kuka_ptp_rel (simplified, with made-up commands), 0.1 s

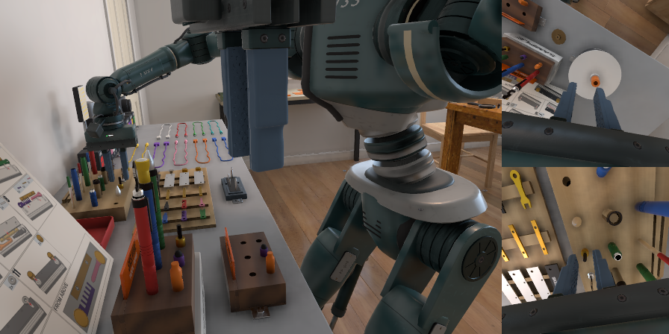R joints 92 56 -109 87 -88 73 -53, 495 -351 68, -1 0 -100, 99 -13 -1, 23. L joints 126 74 -106 111 -74 103 -137, 381 356 291, 1 -1 -100, -9 100 -1, 27. Torso joints 389. Base. Camera 461 588 354, -30 -90 -30, -94 33 -5

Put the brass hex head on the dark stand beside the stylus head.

R: PTP_REL {A1 -0.55, A2 -0.17, A3 -0.10, A4 -0.40, A5 -0.15, A6 -0.56, A7 -0.16}
